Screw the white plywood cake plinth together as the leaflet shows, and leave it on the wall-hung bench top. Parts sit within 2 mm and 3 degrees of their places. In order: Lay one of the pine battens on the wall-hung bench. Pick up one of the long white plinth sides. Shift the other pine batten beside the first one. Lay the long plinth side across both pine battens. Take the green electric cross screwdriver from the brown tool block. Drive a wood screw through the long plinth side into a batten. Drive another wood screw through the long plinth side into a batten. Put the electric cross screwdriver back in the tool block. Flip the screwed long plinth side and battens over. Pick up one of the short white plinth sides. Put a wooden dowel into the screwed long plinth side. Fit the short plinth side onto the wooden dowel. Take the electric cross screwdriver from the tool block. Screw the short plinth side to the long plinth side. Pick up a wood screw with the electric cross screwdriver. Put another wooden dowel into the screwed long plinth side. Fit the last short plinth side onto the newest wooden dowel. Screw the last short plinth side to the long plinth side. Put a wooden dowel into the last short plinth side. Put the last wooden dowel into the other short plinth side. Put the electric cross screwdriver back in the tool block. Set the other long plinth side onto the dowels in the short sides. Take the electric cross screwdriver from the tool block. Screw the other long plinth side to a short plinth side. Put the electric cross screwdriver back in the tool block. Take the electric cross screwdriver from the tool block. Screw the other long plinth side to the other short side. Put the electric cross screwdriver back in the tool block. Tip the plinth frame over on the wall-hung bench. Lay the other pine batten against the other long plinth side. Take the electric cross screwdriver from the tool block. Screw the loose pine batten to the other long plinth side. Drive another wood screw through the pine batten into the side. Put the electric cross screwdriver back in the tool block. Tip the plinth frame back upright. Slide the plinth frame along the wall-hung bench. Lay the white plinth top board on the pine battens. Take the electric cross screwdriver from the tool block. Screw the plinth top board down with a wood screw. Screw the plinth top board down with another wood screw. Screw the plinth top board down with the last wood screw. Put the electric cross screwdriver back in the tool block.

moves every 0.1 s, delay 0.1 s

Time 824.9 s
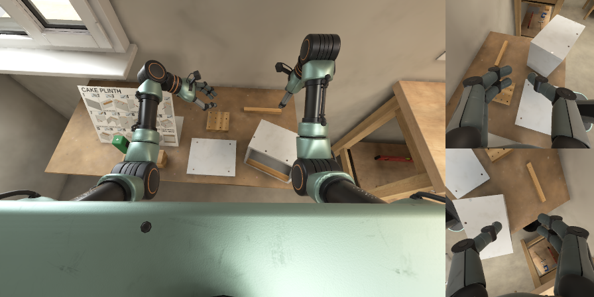C565 R558635367499598521550483585059t500461645i512537647m488538647e558615283 L490642369575565515516504401025t500522646i512479646m488479647e444616282

B507448468
B506453470
B505459474
B505467480
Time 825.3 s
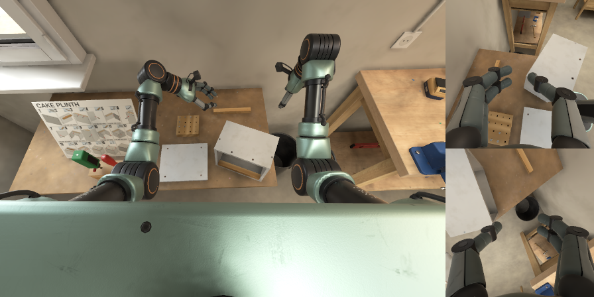C565 R558635367499598521550483585059t500461645i512537647m488538647e558615283 L489642369575565515516504401025t500522646i512479646m488479647e444616281

B504474484
B503482488
B502489493
hold
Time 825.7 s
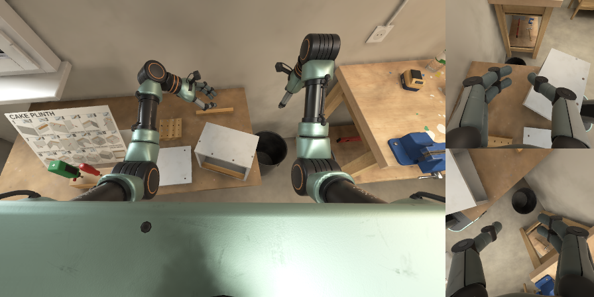C565 R558635367498598521550483585059t500461645i512537647m488538647e557615283 L489643369574565515516504401025t500522646i512479646m488479647e442616282

hold
hold
hold
hold
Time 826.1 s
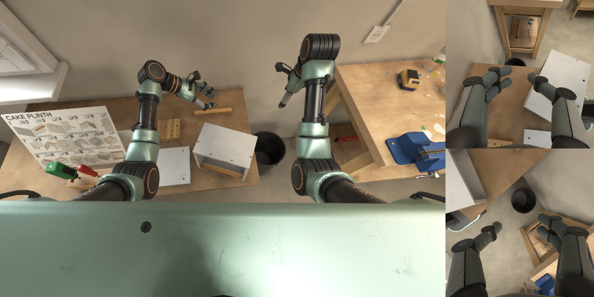C565 R558635367499598521550482585059t500461645i512537647m488538647e559615284 L490642370575565515516504401025t500522646i512479646m488479647e445616282

hold
hold
hold
hold
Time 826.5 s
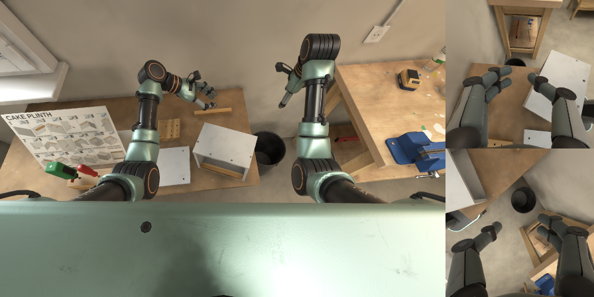C565 R558635367499598521550483585059t500461645i512537647m488538647e558615284 L490642370575565515516504401025t500522646i512479646m488479647e444616282

R498506495499500501500t500494500i500506500m500506500 L495504495499500501500t500506500i500494500m500495500
R498514491498499503500t500490500i500511500m500510500 L489510491498501503500t500514500i500486500m500486500
R497524485497498505500 L482517489497502506500t500522500i500478500m500479500
R495531482496498507500i500506500m500506500 L477521491498502508500t500522500i500478500m500477500
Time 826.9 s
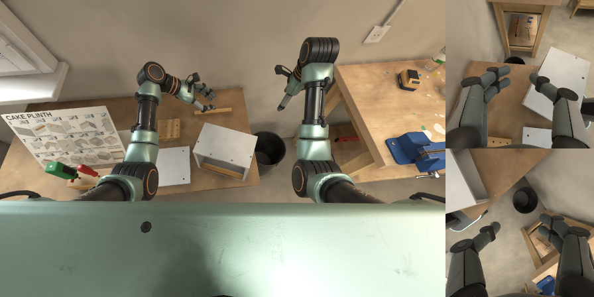C565 R558638365497598519550485585068t500457645i512542647m488542647e559616282 L488645368573567513515503401035t500527646i512474647m488475647e443617281

R493537479495497509500 L470525496500502511500i500484500m500484500
R492542477495496510500 L465530501501503513500
R490543477495496511500 L467533504501505514500
R490543477495497511500 L470535504500506515500
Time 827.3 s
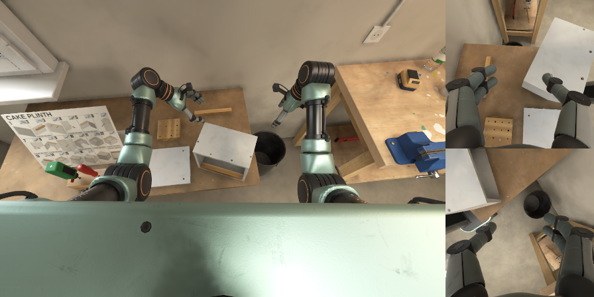C565 R555654357484598512547497588079t500451645i512548647m488547647e563620274 L475656367563577510511504401078t500548646i512453647m488453647e438617281

R489543475495497511500 L477538497496507515500
R489542473496497511500 L485539488493508513500
R489538474497498511500 L494536480491508510500
R489535474497498510500 L499533475489508507500
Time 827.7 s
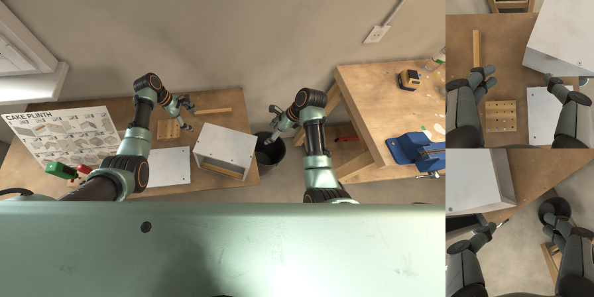C565 R550673347468595504543510590079t500451645i512548647m488547647e567623265 L465673365547588500500500400079t500549646i512452647m488452647e438614286

R489531474498499509500 L502529474489507506500
R489526477499499508500 L503524477491506505500
R490523479500500506500 L504522480493507504500
R491517482501500505500 L503518485496507503500
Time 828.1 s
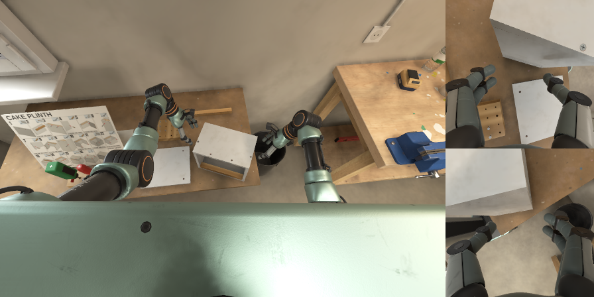C565 R545687336456590500539519590079t500451645i512548647m488547647e568626257 L465686355538591481490484402079t500549646i512452647m488452647e441612289

R492514484501500504500 L502514491499506503500
R493511487501500504500 L501510496501504503500
R495507491502500503500 L500505500502503502500
R497504494 L499503501501502501500
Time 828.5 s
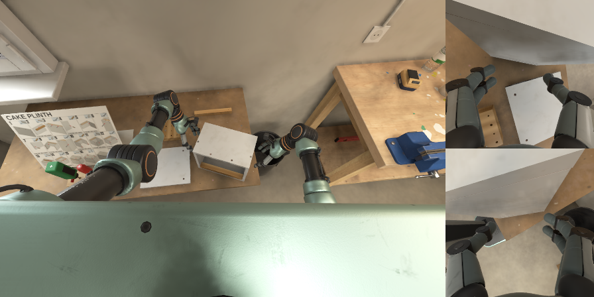C565 R541694330449586501537521590079t500451645i512548647m488547647e568627250 L466693351532592476482481404079t500549646i512452647m488452647e444609292

R498501496 L499501500501501501500
hold
hold
hold
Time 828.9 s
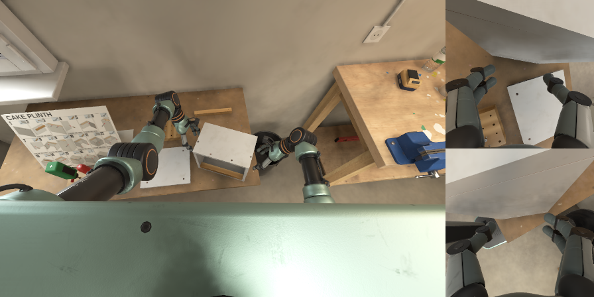C565 R540694329449586502537520591079t500451645i512548647m488547647e567627249 L465694352530592476481481404079t500549646i512452647m488452647e444609292

R499500499 L501499498
R497500500 L503499498
R495500500500501500500 L505499497
R494499500 L506499497500501500500
R493499500 L507500496
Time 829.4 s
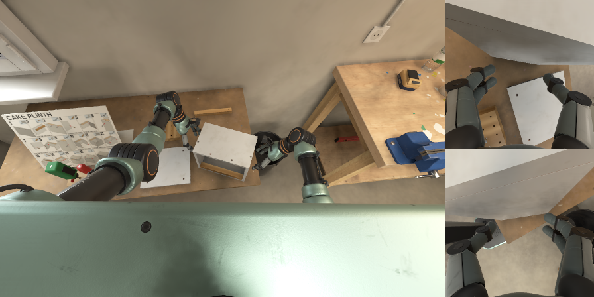C565 R539695329449586502538520590079t500451645i512548647m488547647e566627249 L467694351530592476481481404079t500549646i512452647m488452647e445609291

R493499501 L508499497
R494499501 L508499496
R495499501 L507499497
R496499500 L505499497
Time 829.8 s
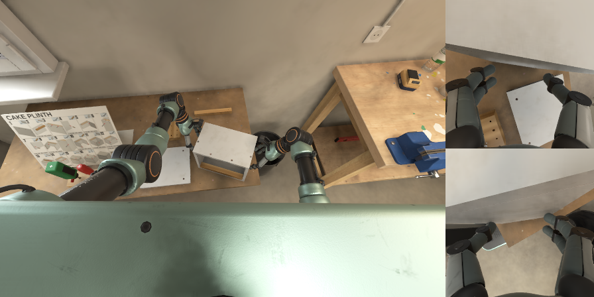C565 R536695329449586502538520590079t500451645i512548647m488547647e564627250 L470694350530592476480481404079t500549646i512452647m488452647e447610291

L504499497
R497499500 L504499497
L505499497
Rt500499500
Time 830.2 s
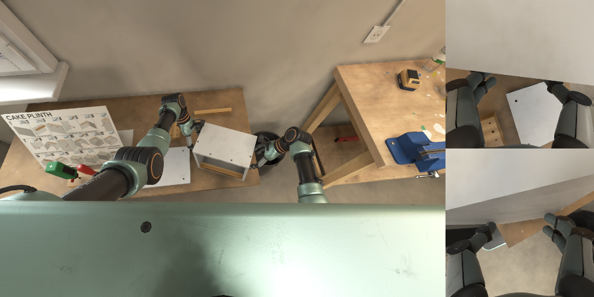C565 R536695330449586502538520590079t500451645i512548647m488547647e564627250 L471695350530592476481481404079t500549646i512452647m488452647e447610290

hold
Lt500501499
hold
R496499500
R494499501 L507499497
R491499502 L510499496
R488499502 L513499495
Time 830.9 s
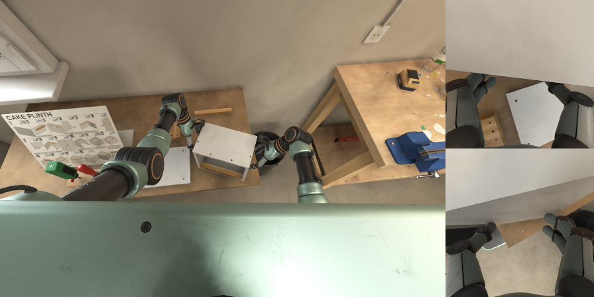C565 R536695330450587502538520590080t500451645i512548647m488547647e564627251 L471695350529593477481482404080t500549645i512452647m488452647e448610290

R486499503 L515499494
R484499504 L517499494t500501501
R483499504t500498501 L518499493
R483499505 L519499493
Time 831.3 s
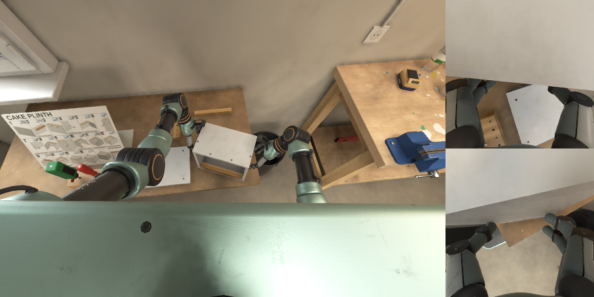C565 R536695330451587501538520590080t500452645i512549646m488547647e563627251 L471694350527593477481482404079t500548645i512451646m488452647e448611290

Li500501500
R482499505i500499501 L520500494
Li500502500
Rt500498501
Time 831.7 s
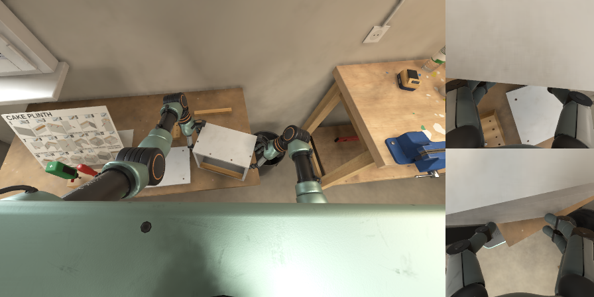C565 R536695330451587501538520590080t500451645i512548646m488547647e563627252 L471694350527593476481481404079t500548646i512451646m488452647e448610290

Lt500503501
Lt500503500
Li500502501
Ri500499502
R482499504 L520498493t500503500i500502501
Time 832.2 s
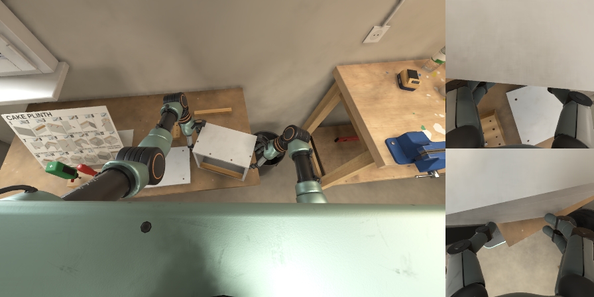C565 R536695330451587501538520590080t500451646i512548646m488547647e563627252 L471694350527594477481481404079t500549646i512452646m488452647e448610290

R482497504 L520497492
R482495504 L520495493
R482492504t500497500 L520492493t500504500i500503500
R483490504 L520490493
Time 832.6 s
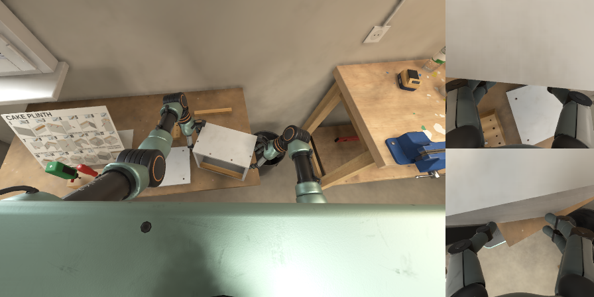C565 R536694329452588501538520590079t500453646i512549647m488547647e563627251 L471694350526594477481482404079t500548646i512451647m488452647e449611289

R483487505503500504500t500495500i500497501 L520490491500500495500t500505500i500504500
R483485504508499503500t500497500i500499500m500499500 L519489488505499493500
R483484504513498501500t500503500i500496500m500496500 L517489484510497491500
R482484504516497501500t500508499i500492500m500492500 L517489481513496491500t500506500
